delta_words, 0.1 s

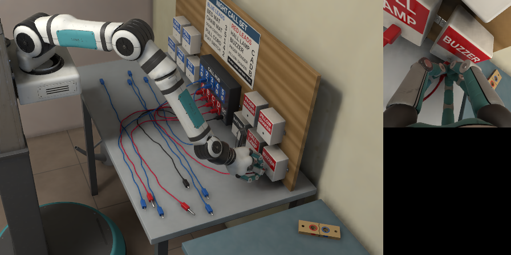R 286 1136 1280, 74 60 31, 18 26 -95, 5, tips 0 -9 142, 6 -2 141, 4 8 142, -4 13 144, -11 -11 144. Base. Camera 1201, 3 60 80, 100 -5 0

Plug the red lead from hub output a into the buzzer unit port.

R right 12 away 6 tipaway 0 open 16t500519485i472508474m483474472r517470471l532519470 B500500500
